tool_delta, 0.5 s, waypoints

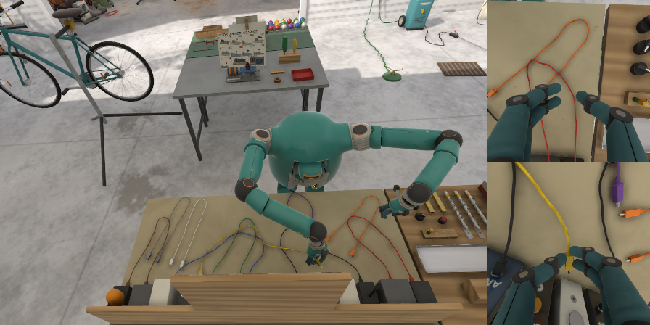R 200 1115 432, 10 99 -4, 82 -6 56, 5, tips 0 -11 145, 12 9 146, -12 13 147. L 532 1043 590, -4 97 22, 100 5 -1, 22, tips 0 20 145, 12 -19 146, -12 -19 146. Base. Camera 2038, -7 74 67, 100 10 0

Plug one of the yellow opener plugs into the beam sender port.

R477475504506497564495t500520490i500484492m500483493 L500500500t500500500i500500500m500500500 B500500500
